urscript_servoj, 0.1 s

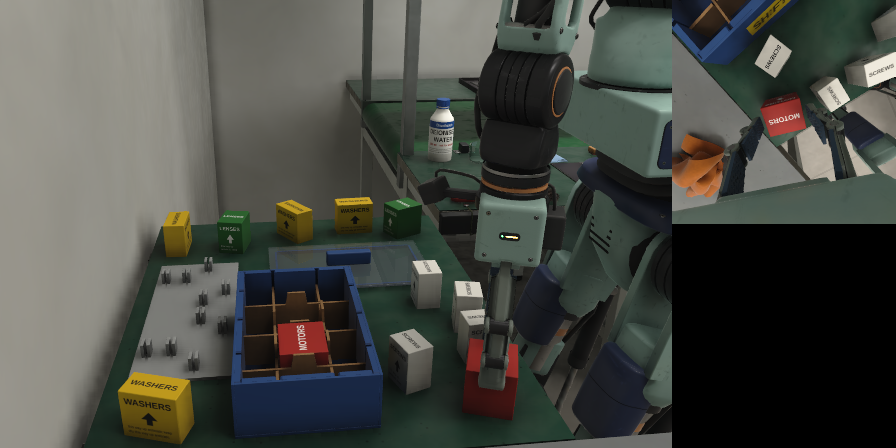R joints -45 43 0 125 0 11 65, 297 261 828, 0 0 -100, -35 -94 0, 76. Torso joints 430. Camera 530 823 1217, -10 -92 -39, -99 11 0
servoj([-0.7854, 0.7547, -0.0074, 2.1890, -0.0013, 0.1987, 1.1390])
rq_move(115)
set_torso([0.430])

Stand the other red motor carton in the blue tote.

servoj([-0.7789, 0.7533, -0.0031, 2.1929, -0.0014, 0.1920, 1.1359])
